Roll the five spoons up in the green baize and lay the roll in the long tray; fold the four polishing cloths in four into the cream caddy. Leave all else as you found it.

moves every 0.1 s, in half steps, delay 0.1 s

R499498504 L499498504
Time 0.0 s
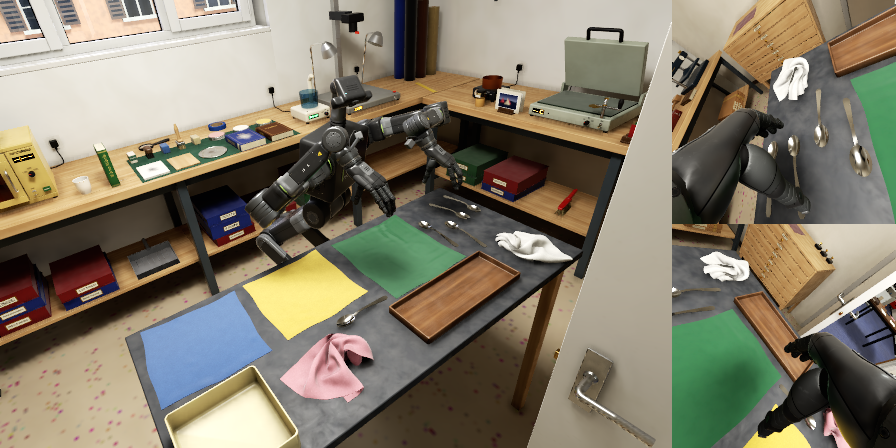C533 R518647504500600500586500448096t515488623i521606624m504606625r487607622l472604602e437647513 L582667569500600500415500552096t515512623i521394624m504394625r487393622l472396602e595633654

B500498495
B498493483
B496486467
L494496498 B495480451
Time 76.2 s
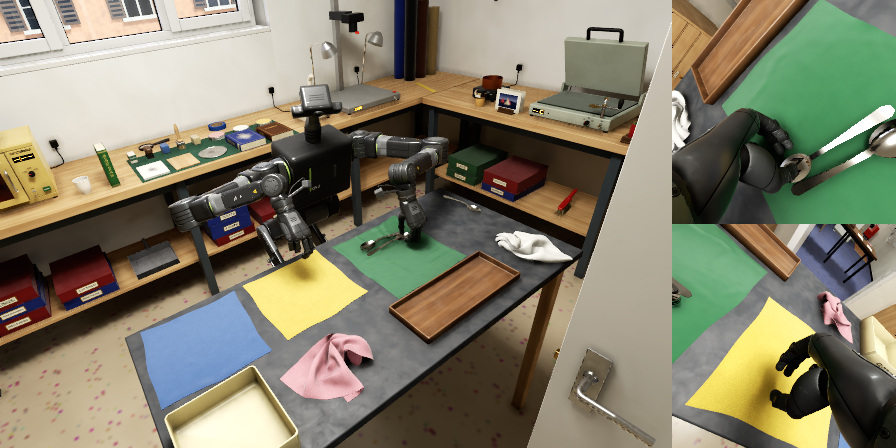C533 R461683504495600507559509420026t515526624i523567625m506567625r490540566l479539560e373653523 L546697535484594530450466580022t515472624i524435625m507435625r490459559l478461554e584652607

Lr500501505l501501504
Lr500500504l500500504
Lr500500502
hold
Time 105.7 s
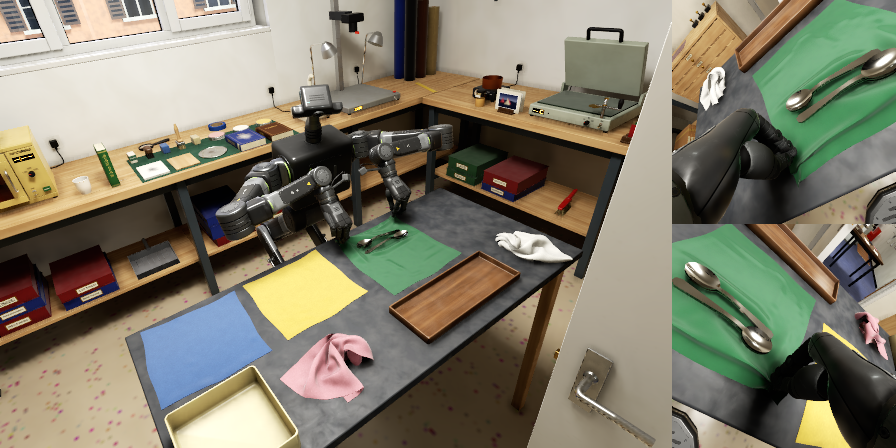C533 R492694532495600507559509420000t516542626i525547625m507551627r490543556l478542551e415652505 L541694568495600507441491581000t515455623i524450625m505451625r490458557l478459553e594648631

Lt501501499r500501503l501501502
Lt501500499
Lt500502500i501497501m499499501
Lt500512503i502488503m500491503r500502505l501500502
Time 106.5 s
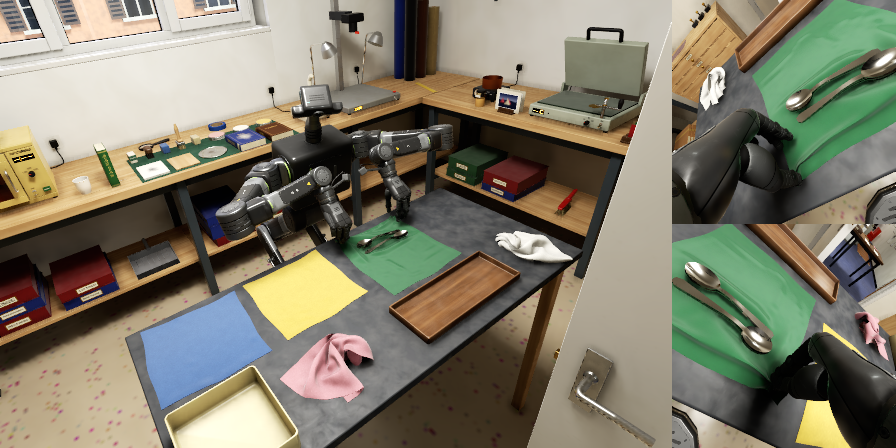C533 R492694532495600507559509420000t516542626i525547625m507551627r490543556l478542551e415652505 L541694568495600507441491581073t515496626i525409628m504408630r488442613l479458593e594648631

Li497486496r500452508l493441511
Lt500507499i498491497m500494498r501481499l497469497
Lr501494499l500490496
Li499495498m501498499l500496498
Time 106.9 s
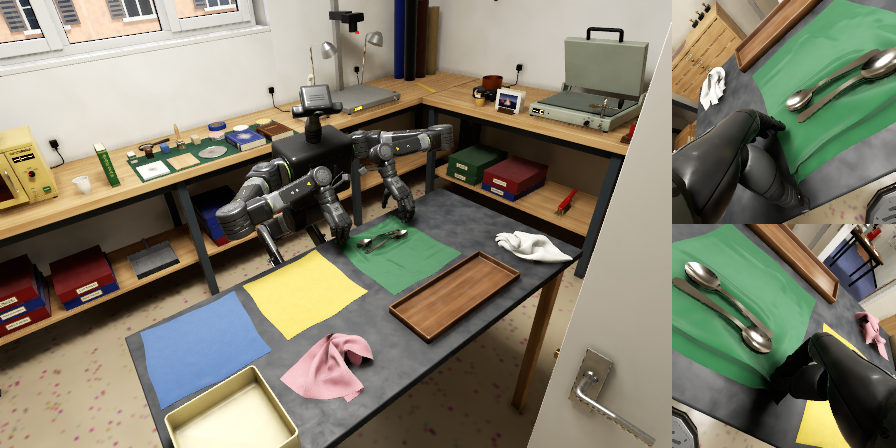C533 R492694532495600507559509420000t516542626i525547625m507551627r490543556l478542551e415652505 L541694568495600507441491581096t515512623i522398625m503394626r487395622l472400605e594648631

Ll500496498
Lt500493502i499500500m500502500r500501500l500498499
Lt500487502i500505500m500507500r500507500l500504502
L497498501t500483502i500509500m500511500r500511500l500508504
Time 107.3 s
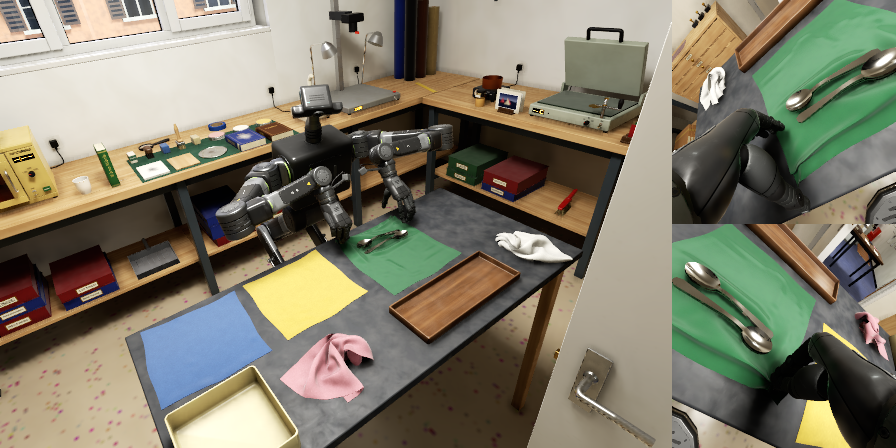C533 R492694532495600507559509420000t516542626i525547625m507551627r490543556l478542551e415652505 L541694568495600507441491581094t515507624i521400626m504396626r487396622l472397603e594648631

L496500499499500497500t500487500m500511499r500511500l500508504
L496502499497500497500t500491499i500504498m500511499r500511500l500506503
L496502500495500496500t500491500i500506499m500512500r500511500l501506503
L496502500495500496500t500488500i500510500m500512501r500511500l501509502
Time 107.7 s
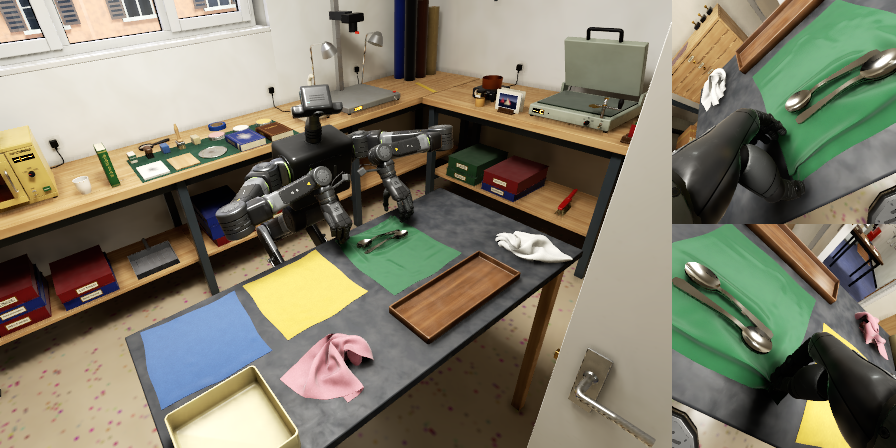C533 R492694532495600507559509420000t516542626i525547625m507551627r490543556l478542551e415652505 L541694568496600506441493581069t515493624i521408626m504409625r487409622l472405607e594648630

L496504500495500496500t500486500i500512500m500512500r500511500l500511502
L496504499495500496500i500511500m500512500r500512500l500512501
L496504500495500496500t500498500i500511500m500507500r500511500l500512500
L496502500495500496500t500499500i500505500m500505500r500506500l500509500
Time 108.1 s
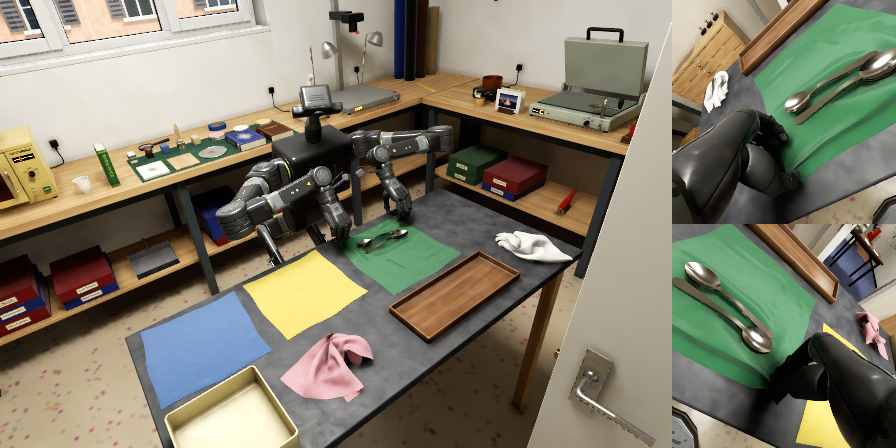C533 R492694532495600507559509420000t516542626i525547625m507551627r490543556l478542551e415652505 L540695567499600502441497581041t515479624i521422626m504424625r487423622l472419610e594649629

L496502500t500499500i500505500m500504500r500503500l500503500
L498500499498500499500t500494499i500503499m500503499l500502500
Lt500501500i500502500m500501500l500501500
L499498502t500495499i500504499m500502499
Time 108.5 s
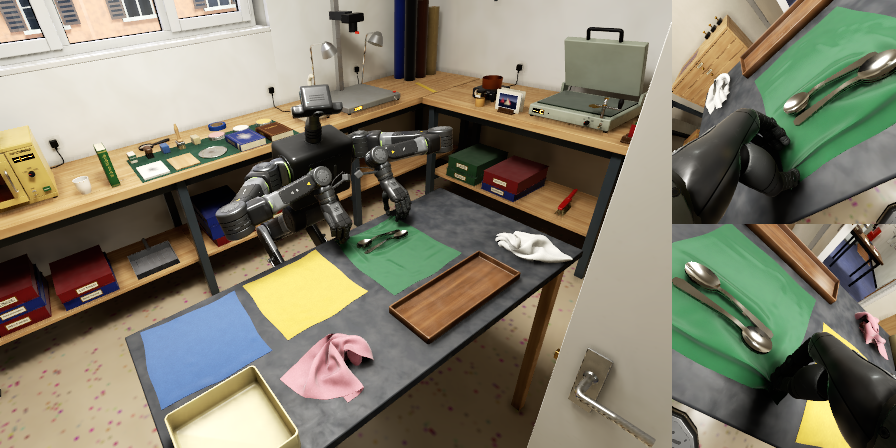C533 R492694532495600507559509420000t516542626i525547625m507551627r490543556l478542551e415652505 L540696567500600500441500581033t515477624i521429625m504428625r487428622l473426609e593649627

Lt501485496i500509498m500504499
Lt499500500i501500500m500500501
Lt500504501i500497501m500499501
hold
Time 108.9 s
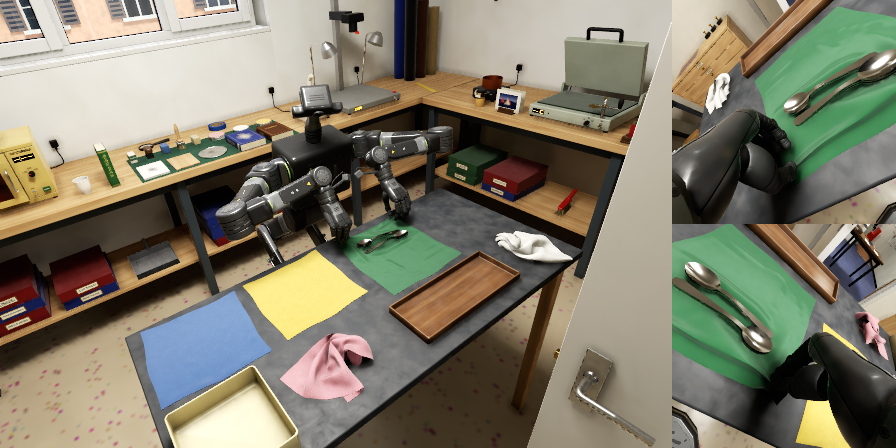C533 R492694532495600507559509420000t516542626i525547625m507551627r490543556l478542551e415652505 L540696567500600500441500581024t515471623i521433624m504430625r487428622l472426609e593649628

Lt500504501
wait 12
L499502502
L499506502
L499512502
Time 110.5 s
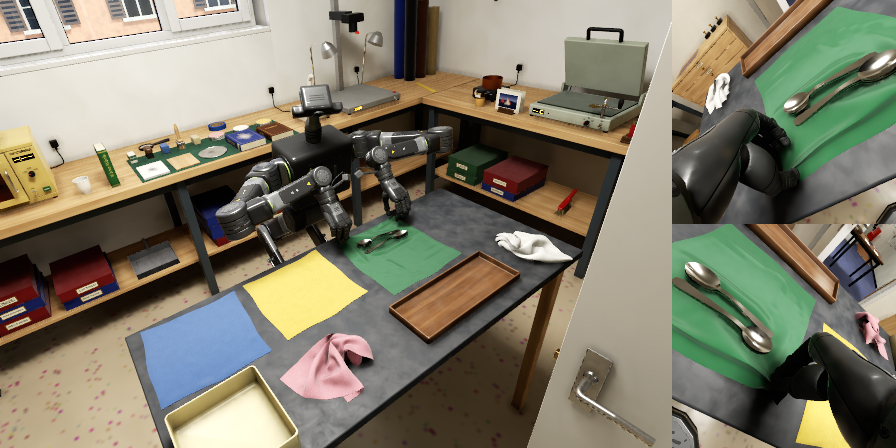C533 R492694532495600507559509420000t516542626i525547625m507551627r490543556l478542551e415652505 L540696567500600500441500581033t515478624i521429625m504429625r487428622l472426609e593649628

L497516501
L497514501
L499510502
L499504502
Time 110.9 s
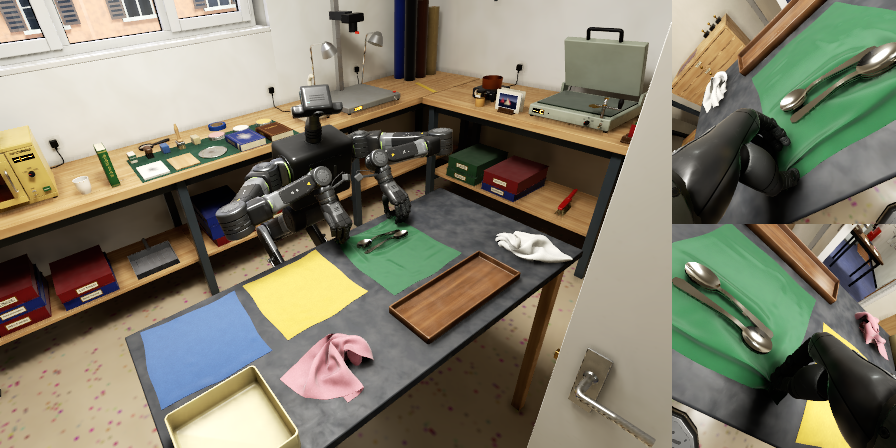C533 R492694532495600507559509420000t516542626i525547625m507551627r490543556l478542551e415652505 L540699567500600501441500581033t515478624i521429625m504429625r487428622l472426609e593651627

hold
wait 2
L499500502
L499502502
L499504502
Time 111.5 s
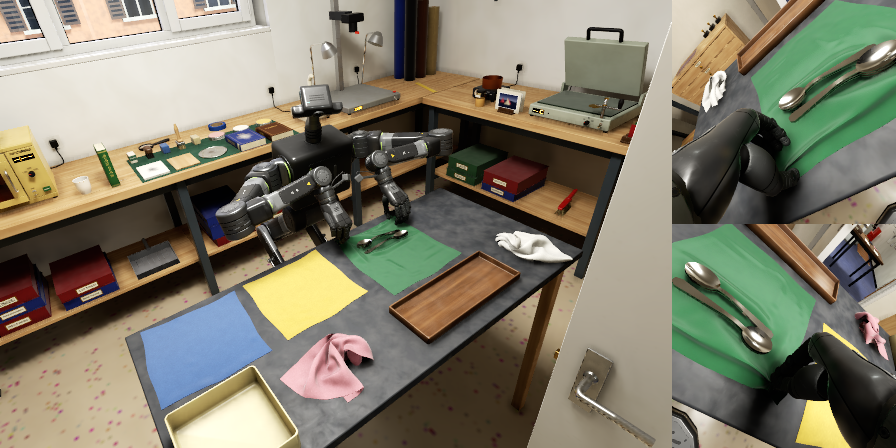C533 R492694532495600507559509420000t516542626i525547625m507551627r490543556l478542551e415652505 L540700567500600500441500581033t515478624i521429625m504429625r487428622l472426609e594652627

L499506502
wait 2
Li501499500m500499500
Lt500497500i501503500m500503500r500504500l500502500
Lt500495500i500505500m500505500r500506500l500505500
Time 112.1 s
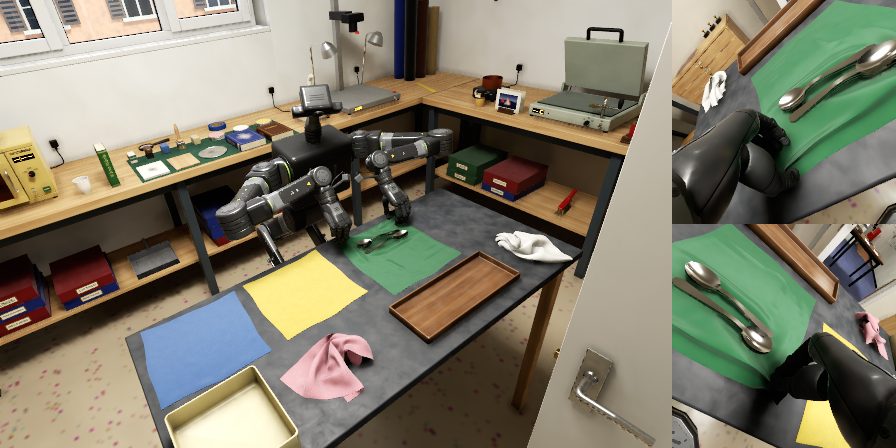C533 R492694532495600507559509420000t516542626i525547625m507551627r490543556l478542551e415652505 L540700567500600500441500581034t515478624i521429625m504429625r487428622l472426609e594652627

L499504502r500506500
L499502502t500495500i500505500m500505500r500506500l500505500
Lt501495500i500505500m500505500r500506500l500505500
Lt501495500i500505500m500505500r500506500l500506500
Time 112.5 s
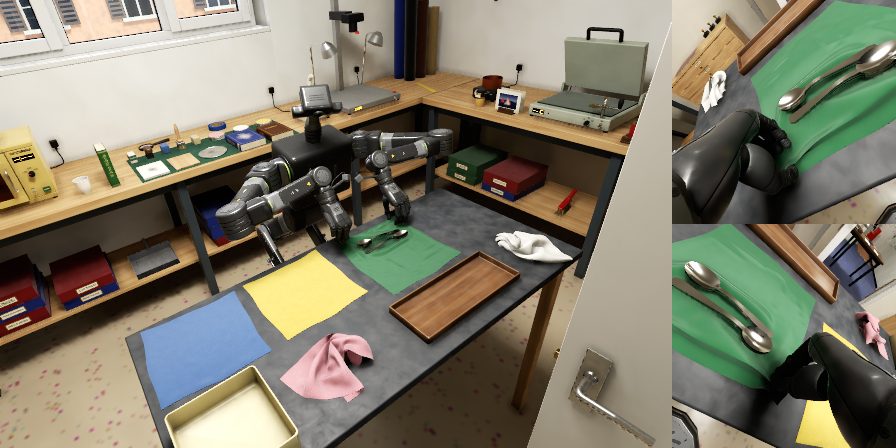C533 R492694532495600507559509420000t516542626i525547625m507551627r490543556l478542551e415652505 L540700567500600500441500581025t514474624i521434625m504434625r487434622l472431609e594652627

Lt500495500i500505500m500505500r500506500l500506500
Lt500495500i500505500m500505500r500506500l500506500
L499504504t500495500i500506500m500505500r500506500l500506500
Lt500495500i500506500m500505500r500506499l500506500
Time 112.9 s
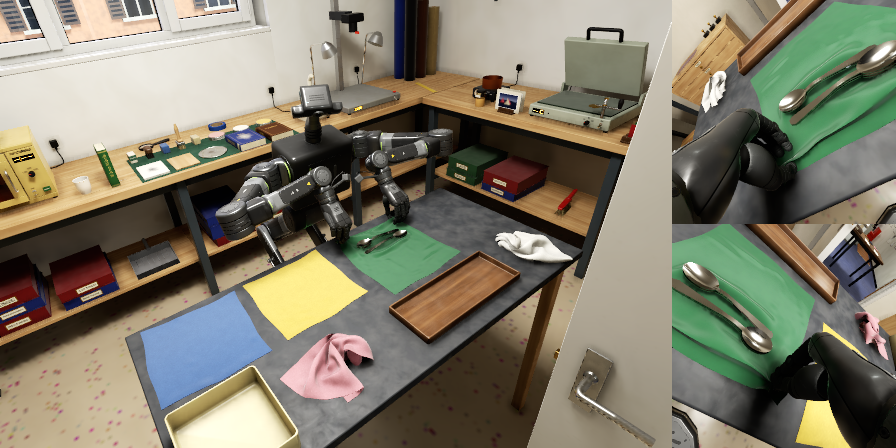C533 R492694532495600507559509420000t516542626i525547625m507551627r490543556l478542551e415652505 L540700567500600500441500581012t515468625i521440626m504441625r487443622l472439610e594652627

Lt500495500i500506500m500505500r500506499l501506500
Lt500495500i500506500m500505500r500506500l501506500
Lt500495500i500507500m500505500r500505500l501506500
Lt500494500i500507499m500505500r500504500l500506500
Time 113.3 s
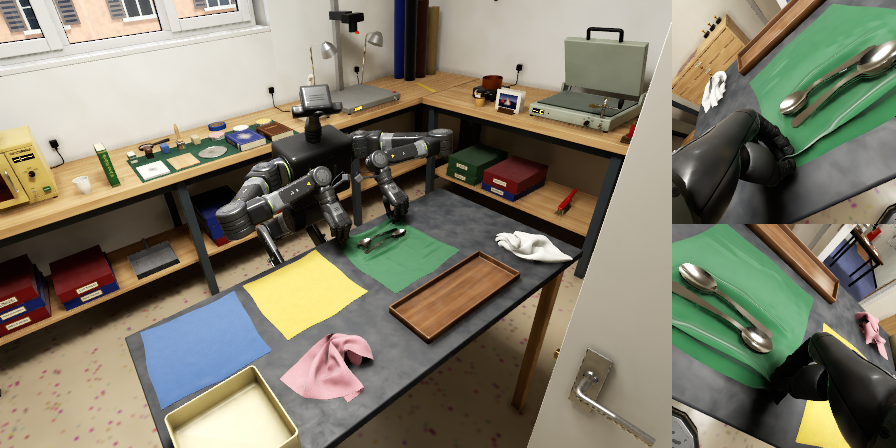C533 R492694532495600507559509420000t516542626i525547625m507551627r490543556l478542551e415652505 L540700567500600500441500581003t515464625i521445626m504446626r487449622l472446610e594652627

L499502504t500493500i500507498m500506500
Lt500495499i500504499m500501499
L501504503t502482494i498511496m500505497
Lt503469486i497518492m501509495
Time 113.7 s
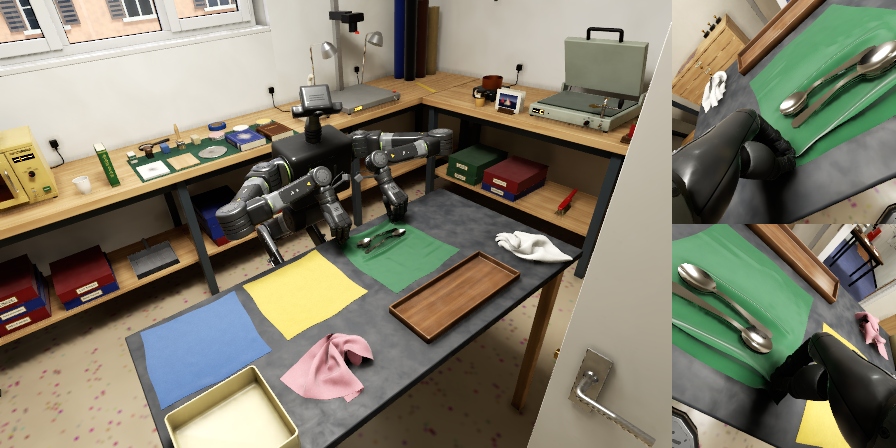C533 R492694532495600507559509420000t516542626i525547625m507551627r490543556l478542551e415652505 L540700567500600500441500581000t515462626i522449626m504449626r487453622l472451610e594652627

Lt505461479i497523489m501512494
hold
L499502502
Lm503510495
Lt506463481
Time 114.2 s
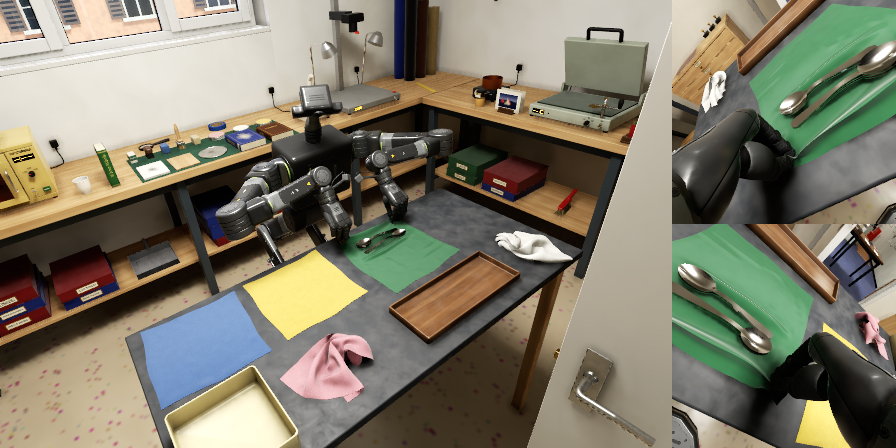C533 R492694532495600507559509420000t516542626i525547625m507551627r490543556l478542551e415652505 L540700567500600500441500581000t514459625i522449626m502451625r487453622l472452610e594652627

L499504504
hold
hold
L499502502
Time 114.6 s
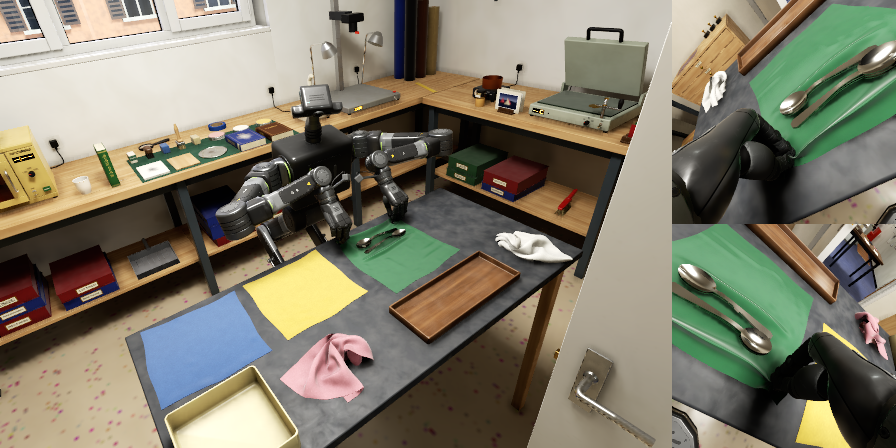C533 R492694532495600507559509420000t516542626i525547625m507551627r490543556l478542551e415652505 L540700567500600500441500581000t514459625i522448626m504450626r487453622l472452610e594652627

hold
L499504502
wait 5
L499502504
L499500504
L499496502
L501494503
R500496500 L501488503
R500496500501500503500 L502484501501500503500
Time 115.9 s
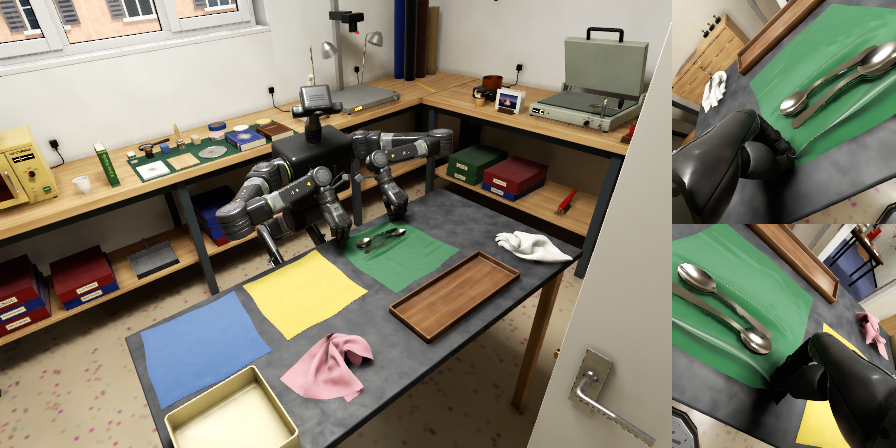C533 R492694532495600507559509420000t516542626i525547625m507551627r490543556l478542551e415652505 L540700567500600501441500581000t515459625i522448626m504450626r487453622l472452610e594652627

R501494498503500503500 L501480498503500503500
R501492498503500503500 L504478495507500505500
R503490497504500501500 L505476493509500505500
R504490495505500504500 L505474493510500508500
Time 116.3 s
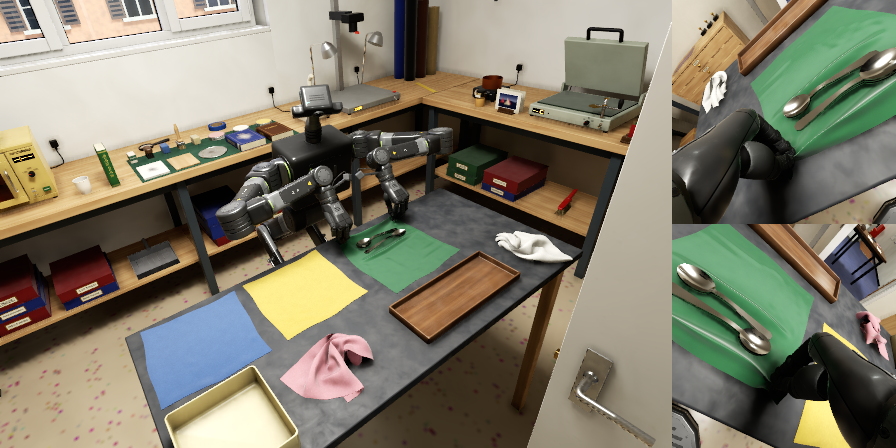C533 R493693531493599509559511420000t516542626i525547625m507551627r490543556l478542551e415651505 L540696566498600503441496581000t515459625i522448626m504450626r487453622l472452610e594650628

R505490493507500505500 L507476492512500509500
R507488492507500505500 L508478490512500509500
R508488490509500505500 L509482488512500509500
R508490490507500505500 L508484490510500508500
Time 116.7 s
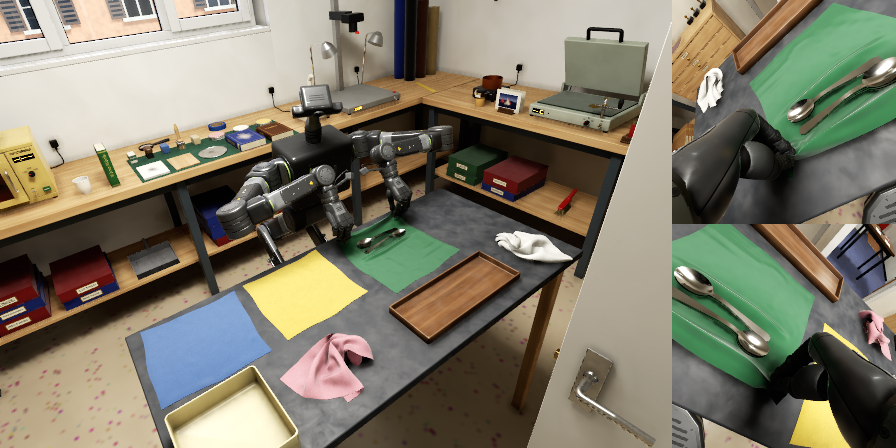C533 R494691530490599513558516420000t516542626i525547625m507551627r490543556l478542551e415651505 L542692565492599510442487580000t515458625i522448626m504450626r487453622l472452610e593648628

R505492491505500504500 L507488494509500505500
R504494495 L503492497505500504500
R502496501502500501500
R499496502
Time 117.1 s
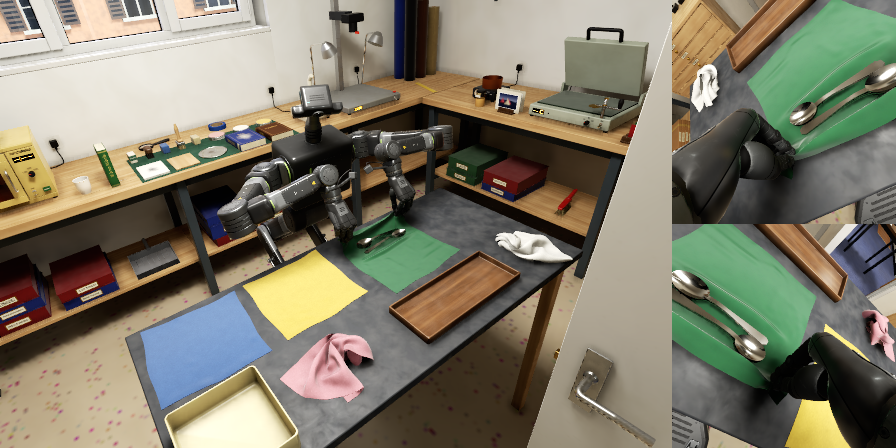C533 R495690528488598516558521421000t516542626i525547625m507551627r490543556l478542551e416650505 L543690563488598516442480579000t515458625i522448626m504450626r487453622l472452610e593648627

L499498502500500500500
hold
hold
hold
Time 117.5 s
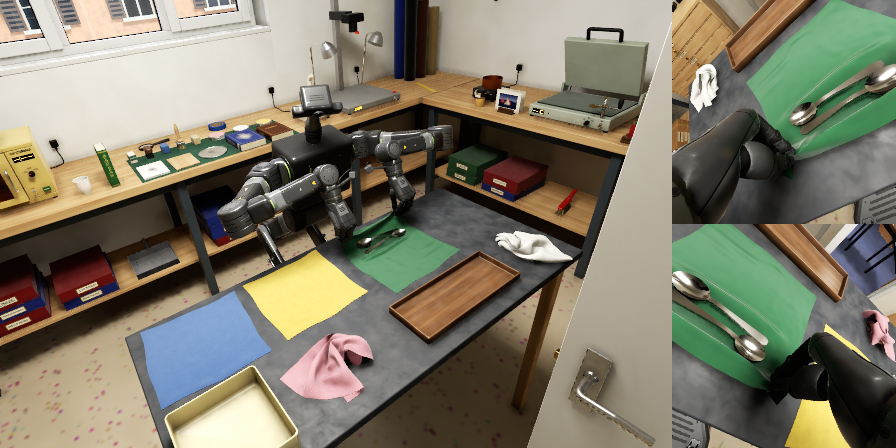C533 R495690528488598517558521421000t516542626i525547625m507551627r490543556l478542551e416650505 L543690563488598516442480579000t515458625i522448626m504450626r487453622l472452610e593648627

hold
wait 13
R501498498501500503500 L503498499502500501500
R504498495 L504496495
R508498490503500503500 L508496490505500504500
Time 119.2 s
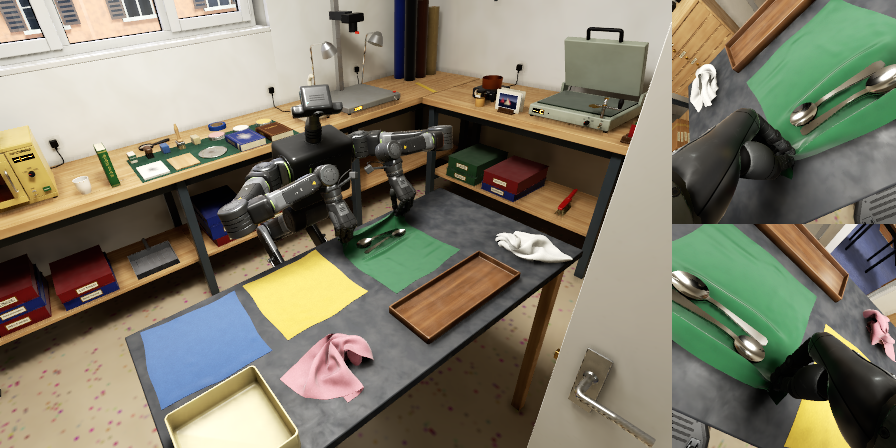C533 R495690528487598517558522421000t516542626i525547625m507551627r490543556l478542551e417650505 L543690563487598517442479579000t515458625i522448626m504450626r487453622l472452610e593648627

R509496486505500504500 L513496488507500505500
R511496481509500505500 L516496485509500505500
R515496478509500505500 L518496481509502505500
R517496477511500506500 L519496479508502507500
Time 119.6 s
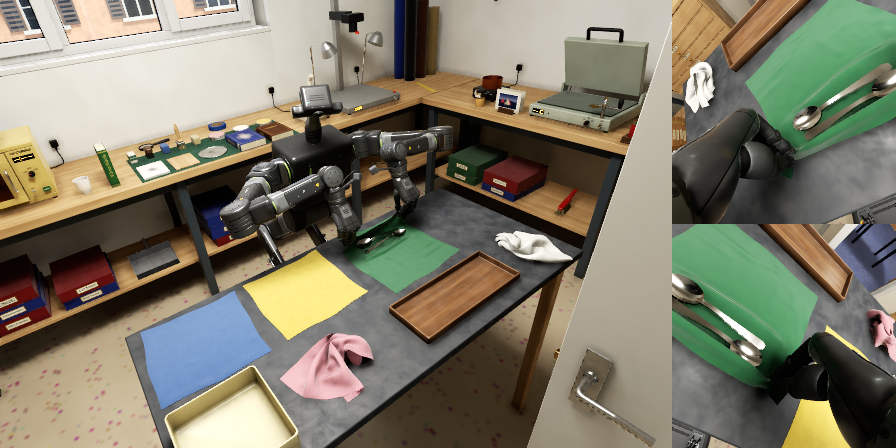C533 R498689524483596522557528422000t516542626i525547625m507551627r490543556l478542551e419651504 L546689559484596523444472578000t515458625i522448626m504450626r487453622l472452610e593648626

R517496477510500508500 L521496478508500507500e497496492
R515498476510500508500 L521498478508500507500
R515502476508500507500 L519500479508500507500
R515506476509500505500 L519506479511500506500
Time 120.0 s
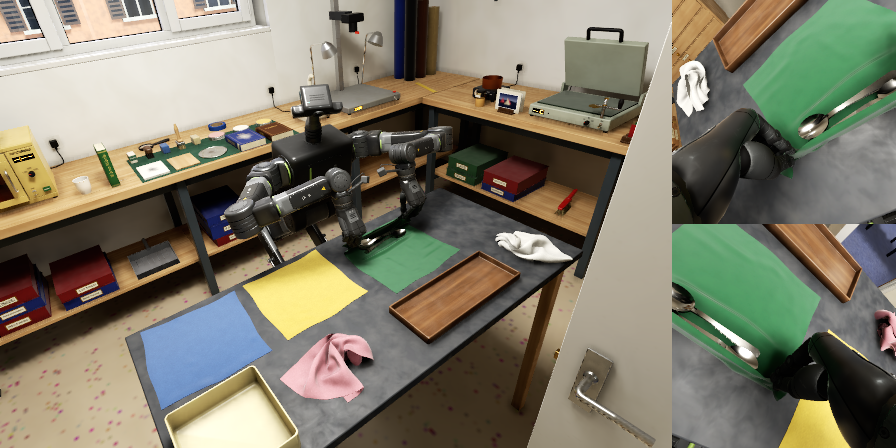C533 R501689519478593529555536425000t516542626i525547625m507551627r490543556l478542551e422651504 L550689555479594528446465576000t515458625i522448626m504450626r487453622l472452610e592648624

R517506477511500506500e522500500 L519506479511500506500
R517508478510500508500e522498500 L519508479511500506500
R517508478510500508500 L517508478510500508500
R514510480508500507500 L516510480510500508500
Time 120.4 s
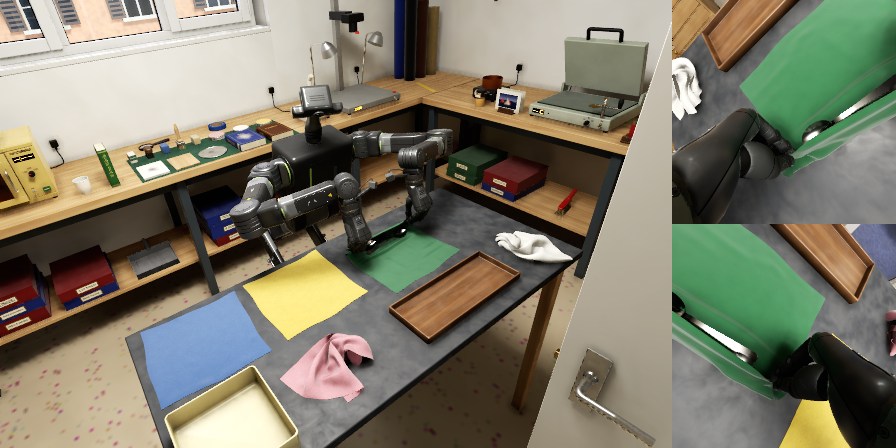C533 R504691515474590534553543427000t516542626i525547625m507551627r490543556l478542551e425651504 L553691551475591534447458573000t515458625i522447626m504450626r487453622l472452610e591649621

R511512481509500505500 L515512482508500507500
R510514485509500505500 L514514486509500505500
R509516486508500507500 L511516487509500505500t505465481
R509518488508500507500 L509518488509500505500
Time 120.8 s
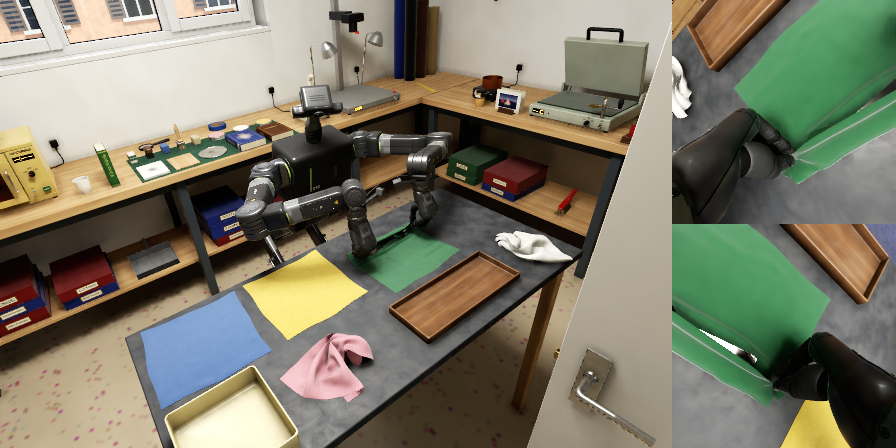C533 R506694512470587540551550430000t516542626i525547625m507551627r490543556l478542551e429652504 L556693548471587540449450571000t515458625i522447626m504450626r487453622l472452610e590651618

R509518488508500507500 L509518488509500505500
R509516488507500505500 L508516490507500505500
R505514491505500504500 L507514492505500504500
R503510493503500503500 L506510496503500503500
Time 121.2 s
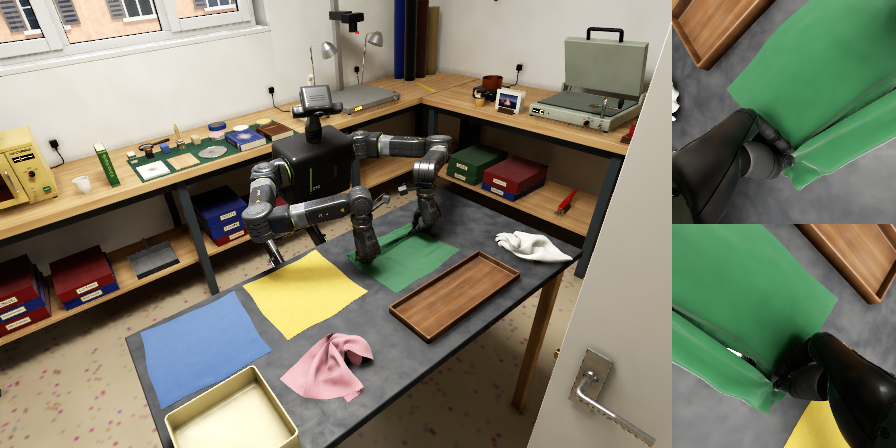C533 R508697509467583545549556433000t516542626i525547625m507551627r490543556l478542551e433654504 L557697545468583545451445568000t515458625i522447627m504450626r487453622l472452610e589653614

R501504496503500503500 L503506499504500501500
hold
hold
hold
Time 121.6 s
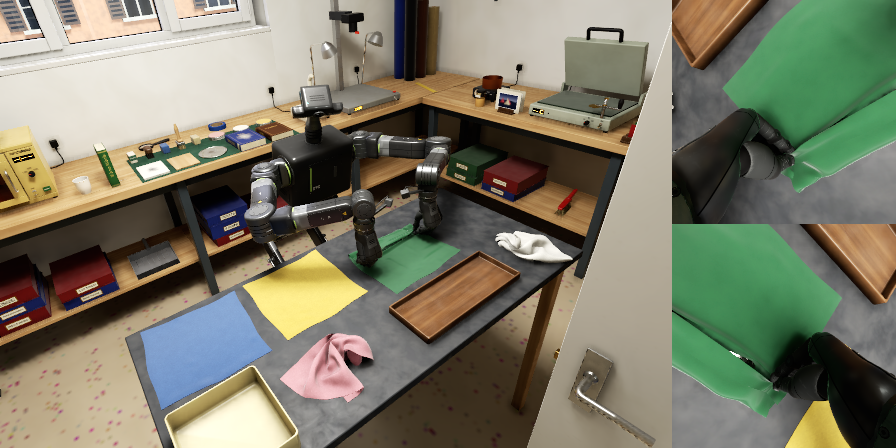C533 R509698509465582546548558434000t516542626i525547625m507551627r490543556l478542551e435655505 L558698545467582547452443566000t516457624i522446627m504450626r487453622l472452610e588654613

hold
hold
L500498500
hold
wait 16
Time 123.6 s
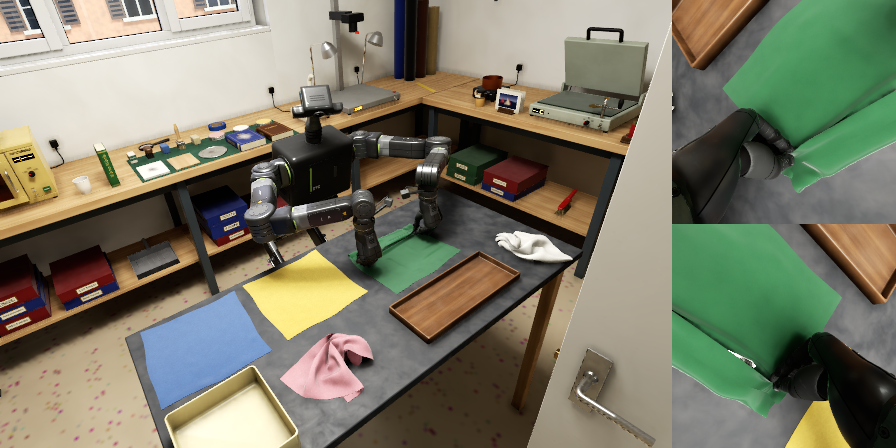C533 R509698509465582546548558434000t516542626i525547625m507551627r490543556l478542551e435655505 L558698544467582547452443566000t516457624i522446627m504450626r487453622l472452610e588654613

hold
hold
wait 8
R500498500498500499500 L502496501498500499500
R501496498499500497500 L503496499
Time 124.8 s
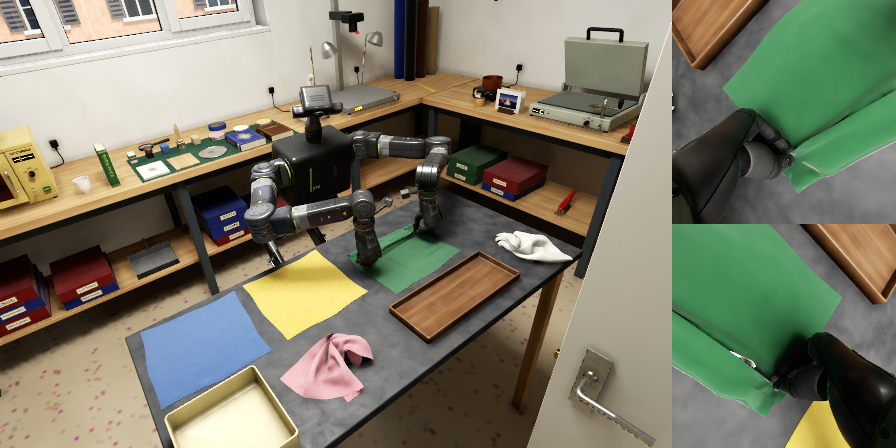C533 R509698509465582546548558434000t516542626i525547625m507551627r490543556l478542551e435655505 L558698544467582546452443567000t516457624i522446627m504450626r487453622l472452610e588654613

R504492495497500497500 L504492495496500499500
R508490490495500496500 L505490491495500496500
R511488489491500495500 L509488488492500493500
R511488487491500495500 L509488486492500493500
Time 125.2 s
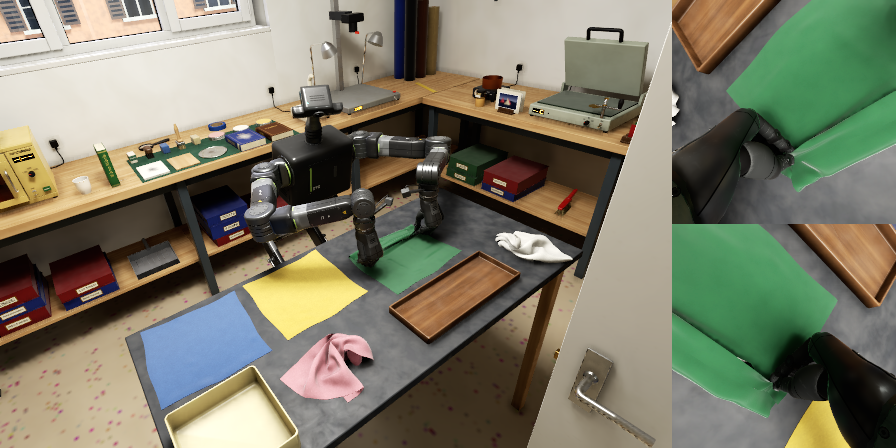C533 R510697507468584544549554432000t516542626i525547625m507551627r490543556l478542551e435654505 L559697542469584544451446568000t516457624i522446627m504450626r487453622l472452610e588653613

R511490487491500495500 L510490485493500495500
R512494485493500495500 L511494483493500495500
R513500483495500496500 L513498483e496494494
R511502483497500497500 L512502485495500496500
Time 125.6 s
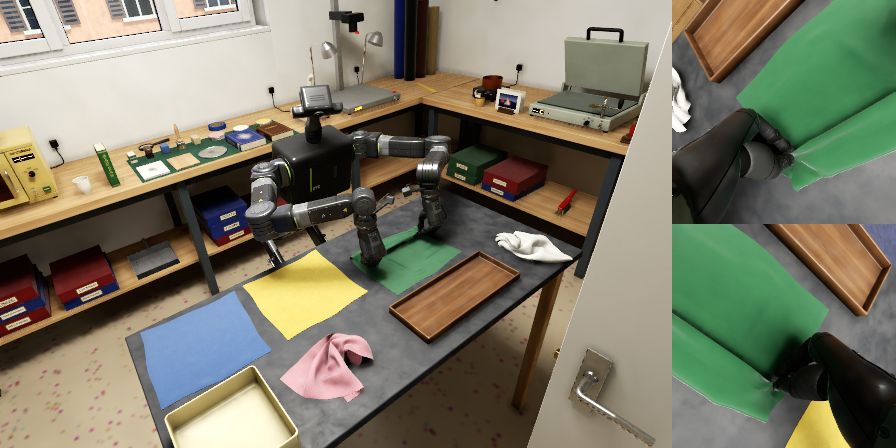C533 R513696504470587540551550430000t516542626i525547625m507551627r490543556l478542551e436654505 L561696539471587540449450570000t516457624i522446627m504450626r487453622l472452610e587652612

R509506486497500497500 L511504487495500496500
R508506490495500496500 L507506488493500495500
R505508493493500495500 L505508493493500495500
R501506496493500495500 L501508498493500495500
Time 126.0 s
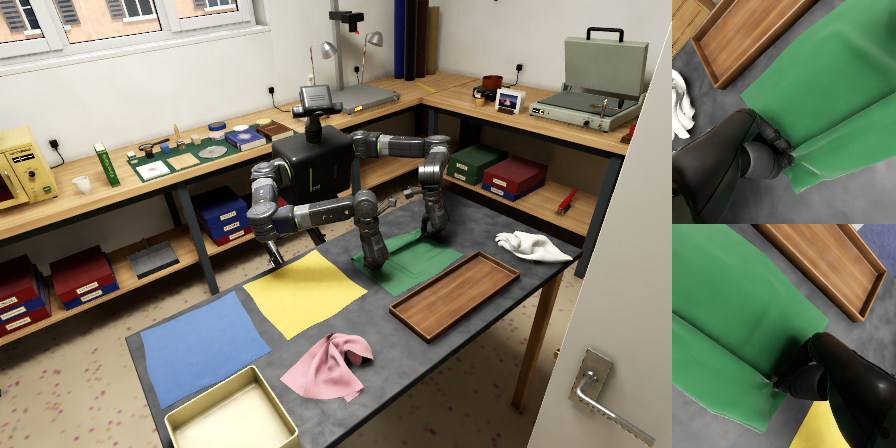C533 R515698501472588538552547429000t516542626i525547625m507551627r490543556l478542551e437654505 L563698536473589537448454572000t516457624i522446627m504450626r487453622l472452610e587652611

R499506502493500495500 L499506502
R499504502 L499504502496500499500
hold
L501500503498500499500
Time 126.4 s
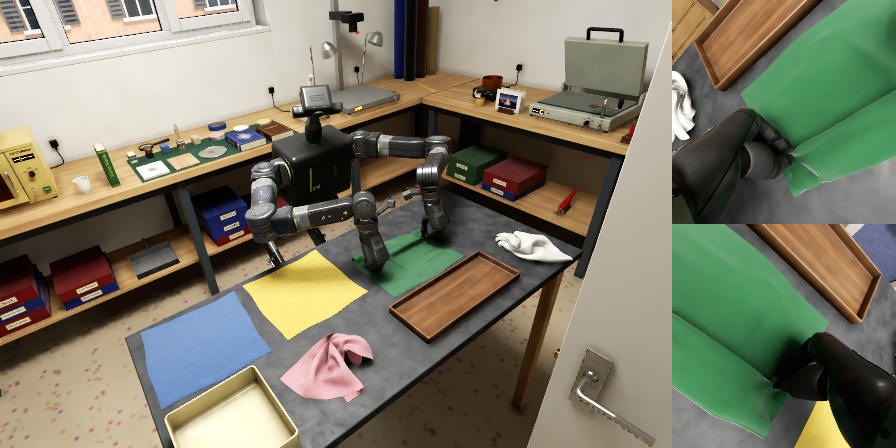C533 R515699500474590534553543427000t516542626i525547625m507551627r490543556l478542551e436655505 L564699536475590534447457573000t516457624i522446627m504450626r487453622l472452610e588653613

hold
hold
hold
hold
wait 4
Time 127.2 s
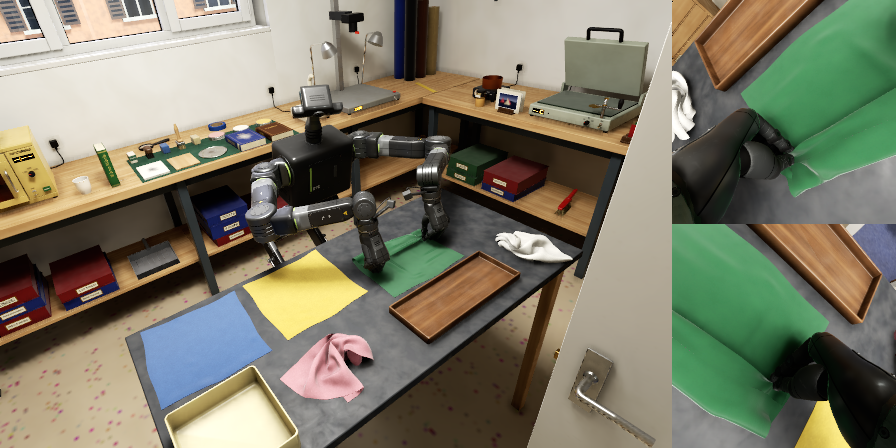C533 R515699500474590534553543427000t516542626i525547625m507551627r490543556l478542551e436655505 L564699536475591534447458574000t515457624i522446627m504450626r487453622l472452610e588653613

hold
hold
hold
hold
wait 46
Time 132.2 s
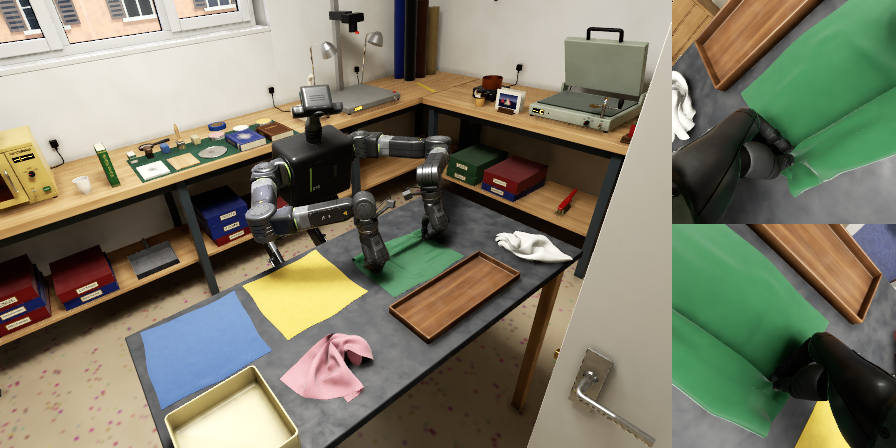C533 R515699500474590534553543427000t516542626i525547625m507551627r490543556l478542551e436655505 L564699536475591534447458574000t515456624i522446627m504449627r487453622l472452610e588653613

hold
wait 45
Rt503534484i495488494m498484490r499500501l500500501 Lt503474486i497520491m501507495r500496501l499496501
R497496501t501513494i499501500m499498496r500498503l501498503 L499496502t501499497i499496500m500489499r499484502l497484502
R499494502t500490499i500517501m500514499r500498506l501497505 Lt500526501i499477500m500471501r499467502l499468501
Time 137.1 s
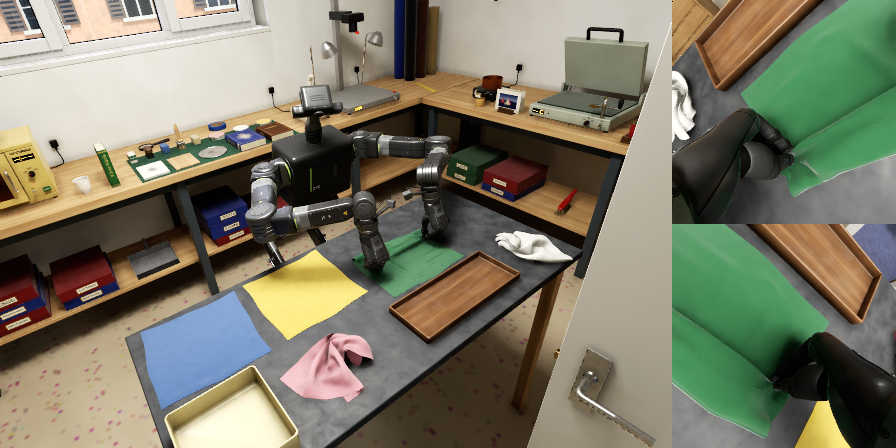C533 R515699500474590534553543427000t514542625i521549625m506552626r490542557l478541552e435655505 L564699536475591534447458574000t516456623i523445627m504448626r487448622l471447611e588653613

Rt501483499i502520500m500518499r500498508l500498504 L500494500t499535501i499474499m500469500r500467500l501467499
R500494500t501479499i500521499m500518499r500499507l500499503 Lt499536501i498475498m501477499r501479498
Rt500486500i500511500m500509500r500500504l500500502 Lt499518499i498475496m501481498r501490498l502490498
R501498498t500495500i500507500r500500502 L500504500t500506500i498478497m501485499r501494498
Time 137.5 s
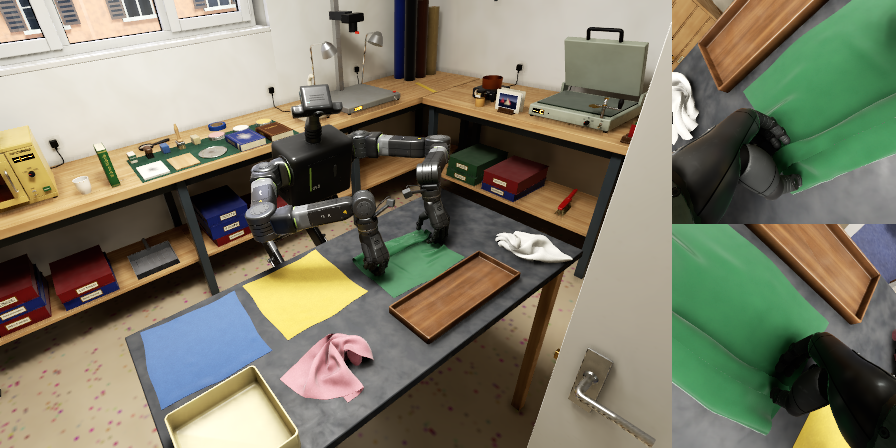C533 R515698500474590534553543427030t515524624i523568625m506570624r490540565l478539556e436655505 L564697536475591534447458574054t515491624i520423624m504421624r487417622l472415610e588652613

R503498499l500500502 L502504501i499480497m500486499r500497499
Rt500501500 Li500484499m500489501r500499500
Ri501504501l500500502 Lt500499500
Ri501503501 Li500490501m500494502
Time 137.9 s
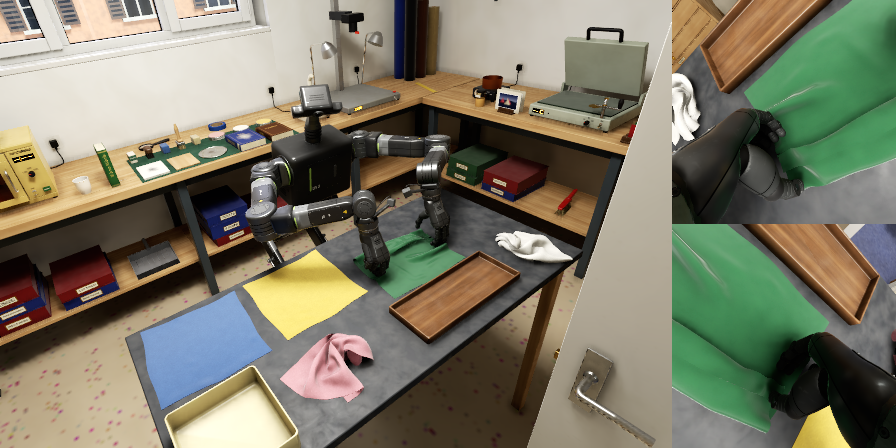C533 R515698500474590534553543427031t515524624i523570624m506570625r490540566l478539558e436655505 L564697535476591533447459574064t515492625i520412622m504412623r487414621l472414610e587652613

Rl501500501 Li500492501m500496502r500501500
Rm500499500 Li501493501
Li501494501m500497502
R499498502498500499500i501503501 L499510502i501494501m500498502
R499494502 L499506504502500501500i501494501
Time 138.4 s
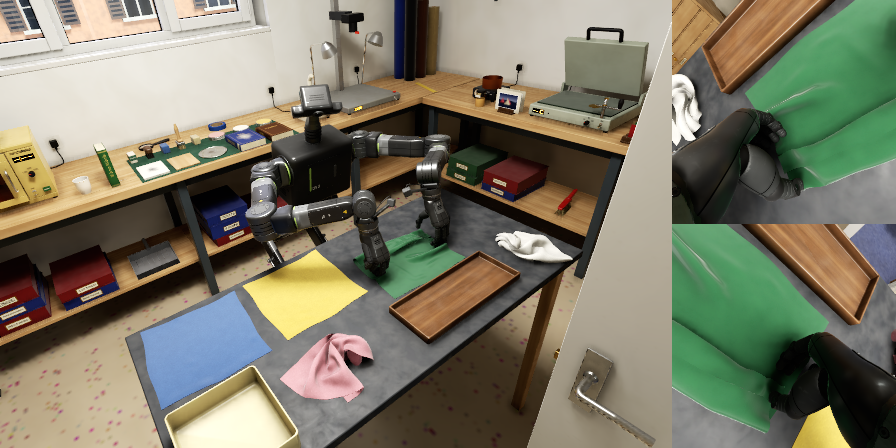C533 R515698500474590534553543427031t515524624i524569625m506569625r490540566l479539559e436655505 L564696535476591532447460574063t515491625i520413624m504413625r487415621l472414610e588652613

R498488499497500497500 L500500504501500498500i501494501m499498501
R498478499493500495500i500502501 L500490504497500497500i502495501
R496470499490500492500i500499500 L499480504494500493500m499499501
R494466500488498491500i499497499e481480499 L497468503490500492500i501499500m500502500
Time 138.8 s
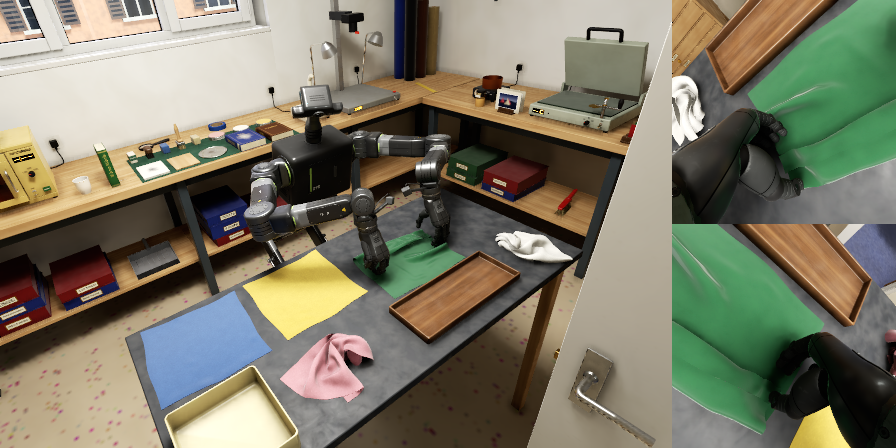C533 R515696499477592531554539426032t515524624i524572626m506569625r490540566l479539559e435654505 L564696535478592531446462575065t515491625i522409626m504412626r487415621l472414610e588652613

R484466496488496491500 L489464502486500491500i499506500m500504499
R475468488486492491500 L479464499485500490500i499507500
R463474480487488489500 L465468495483500489500i499506499
R450478473486484486500 L454472491483500487500
